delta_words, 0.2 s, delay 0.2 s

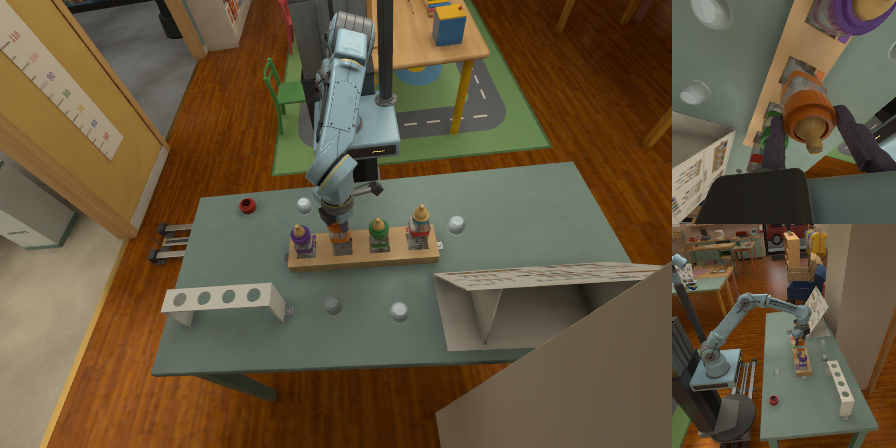R -69 641 426, 0 100 0, -61 0 80, 49. Base. Camera 806, -11 82 56, 99 13 0

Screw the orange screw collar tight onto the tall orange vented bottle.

R left 22 down 4 near 6 cw 51 close 6 B500500500
